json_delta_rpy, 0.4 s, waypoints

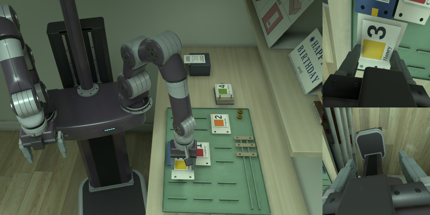R 327 -124 308, 0 0 -100, 0 -100 0, 94. L 303 326 99, 0 0 -100, 22 97 0, 65. Base. Camera 1040 132 1122, -72 12 -69, 18 98 -3

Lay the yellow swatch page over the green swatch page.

{"right": {"position": {"x": 0.1, "y": 0.7, "z": 0.1}, "rotation": {"roll": -0.1, "pitch": -0.1, "yaw": 0.0}}, "left": {"position": {"x": -122.4, "y": 78.5, "z": 0.8}, "rotation": {"roll": 0.1, "pitch": 0.6, "yaw": 0.0}, "grip": 0.66}, "base": {"forward": -0.2, "left": 0.0, "turn_left": 0.0}}
